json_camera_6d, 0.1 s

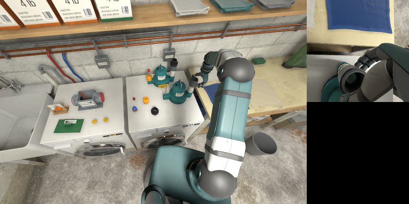R 317 -159 916, -52 16 84, 69 67 29, 64, tips 16 6 124, 22 84 125, 4 86 125. Base. Head 15 58. Camera 879, 0 -53 -85
{"arm": {"position": [0.317, -0.159, 0.916], "rotation": [0.513, -0.728, 0.456, 0.686, 0.667, 0.293], "gripper": 0.064, "thumb": [0.016, 0.006, 0.124], "index": [0.022, 0.084, 0.125], "middle": [0.004, 0.086, 0.125]}, "base": [0.000, 0.000, 0.000], "head": [0.262, 1.012]}

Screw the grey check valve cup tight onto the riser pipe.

{"arm": {"position": [0.316, -0.157, 0.915], "rotation": [0.849, -0.447, 0.280, 0.421, 0.894, 0.150], "gripper": 0.049, "thumb": [0.017, 0.022, 0.124], "index": [0.021, 0.072, 0.124], "middle": [0.004, 0.080, 0.124]}, "base": [0.000, 0.000, 0.000], "head": [0.260, 1.010]}
